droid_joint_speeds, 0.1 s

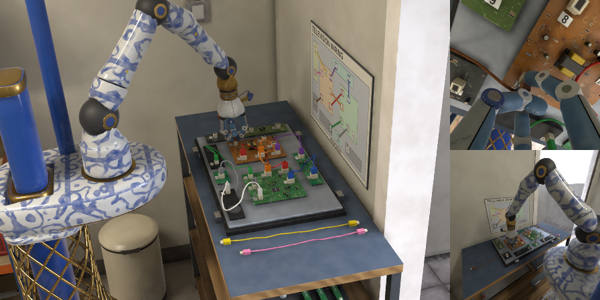R joints -32 36 -9 108 8 34 108, 481 187 64, 6 0 -100, 0 -100 0, 11, tips 0 18 121, 12 1 147, -11 1 147. Torso joints 590. Base. Camera 105 -1632 1053, 16 86 -49, 97 -22 -6

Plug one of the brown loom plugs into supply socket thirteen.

[0.06, 0.14, 0.00, -0.21, 0.10, 0.30, 0.10, 1.00, 0.000, 0.000, 0.000, 0.000, 0.000, 0.000, 0.000, 0.000, 0.000, 0.000, 0.000, 0.000, 0.00]
